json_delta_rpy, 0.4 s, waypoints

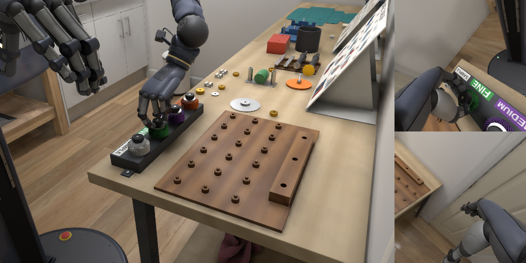R 440 -277 331, 0 0 -100, 100 0 0, 96, tips 15 -12 123, 21 106 124, 4 106 125, -13 107 122, -28 104 102. L 411 83 75, 0 1 -100, 53 85 1, 27, tips 15 -26 124, 24 -67 125, 7 -68 125, -10 -40 62, -22 -40 55. Base. Camera 703 -587 472, -24 83 -51, 96 27 -1

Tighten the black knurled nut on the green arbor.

{"right": {"position": {"x": 0.1, "y": -0.2, "z": -0.1}, "rotation": {"roll": 0.0, "pitch": -0.1, "yaw": 0.0}}, "left": {"position": {"x": 0.0, "y": -0.1, "z": 0.5}, "rotation": {"roll": -0.2, "pitch": -0.3, "yaw": 36.2}, "thumb": {"thumb_x": 0.2, "thumb_y": 0.1, "thumb_z": 0.0}, "index": {"index_x": 0.0, "index_y": 0.3, "index_z": 0.0}, "middle": {"middle_x": -0.1, "middle_y": 0.5, "middle_z": 0.0}, "ring": {"ring_x": 0.0, "ring_y": 0.0, "ring_z": 3.3}, "little": {"little_x": 1.0, "little_y": 1.0, "little_z": 4.0}}}
